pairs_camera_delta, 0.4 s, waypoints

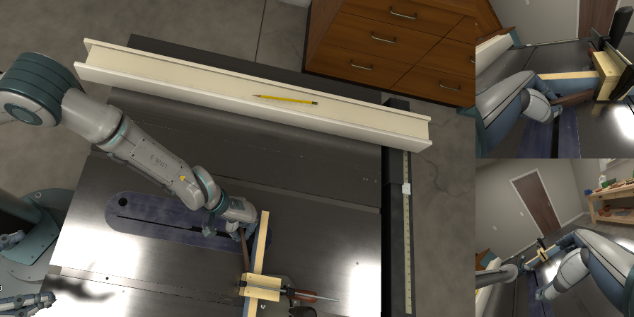R -328 173 543, 67 -28 69, 58 77 -25, 93, tips 15 -10 122, 21 103 119, 4 105 123, -13 105 119, -28 101 98. L 10 198 865, -3 74 67, -96 16 -22, 0, tips 15 -40 122, 17 -58 122, 7 -32 71, -8 -29 64, -17 -31 57. Camera 1762, 15 -35 -93

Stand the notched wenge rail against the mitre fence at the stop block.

R: position x=+0 y=+0 z=+0 | L: position x=+0 y=-3 z=-8 rotation rx=+0.1 ry=-0.1 rz=+0.0 grip=+1 thumb thumb_x=+0 thumb_y=+4 thumb_z=+0 index index_x=+0 index_y=-4 index_z=+1 middle middle_x=+0 middle_y=+0 middle_z=+0 ring ring_x=+0 ring_y=+0 ring_z=+1 little little_x=+0 little_y=+0 little_z=+1
